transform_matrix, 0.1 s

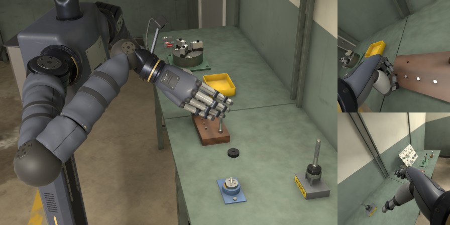R 509 -250 506, 63 50 -60, 64 -76 3, 96, tips 15 -12 123, 21 106 124, 4 106 125, -13 107 122, -28 104 102. L 363 392 46, 4 5 -100, -51 -86 -6, 5, tips 17 -33 106, 18 -62 108, 6 -43 74, -10 -40 66, -22 -39 60. Base. Camera 634 -1154 1023, -21 82 -53, 97 22 -5
right matrix: 0.441 0.643 0.626 0.509 0.406 -0.765 0.500 -0.250 0.800 0.034 -0.599 0.506; gripper: 0.096; thumb: 0.015 -0.012 0.123; index: 0.021 0.106 0.124; middle: 0.004 0.106 0.125; ring: -0.013 0.107 0.122; little: -0.028 0.104 0.102
left matrix: 0.859 -0.512 0.036 0.363 -0.513 -0.857 0.053 0.392 0.004 -0.064 -0.998 0.046; gripper: 0.005; thumb: 0.017 -0.033 0.106; index: 0.018 -0.062 0.108; middle: 0.006 -0.043 0.074; ring: -0.010 -0.040 0.066; little: -0.022 -0.039 0.060
base: 0.000 0.000 0.000

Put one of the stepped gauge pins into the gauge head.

right matrix: 0.441 0.643 0.626 0.509 0.406 -0.765 0.500 -0.250 0.800 0.033 -0.598 0.506
left matrix: 0.860 -0.508 0.036 0.363 -0.510 -0.858 0.058 0.393 0.002 -0.068 -0.998 0.044; thumb: 0.017 -0.032 0.107; little: -0.021 -0.039 0.060
